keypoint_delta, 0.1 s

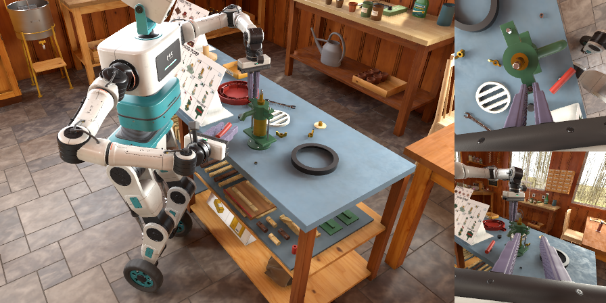R -5 700 1087, 46 14 88, 89 0 -46, 40. L 103 812 1530, 0 100 0, -93 0 -38, 12. Base. Camera 1037, -1 59 81, 100 1 0

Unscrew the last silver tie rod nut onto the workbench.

R500500500500500500500500499 L500500499518500497484500503
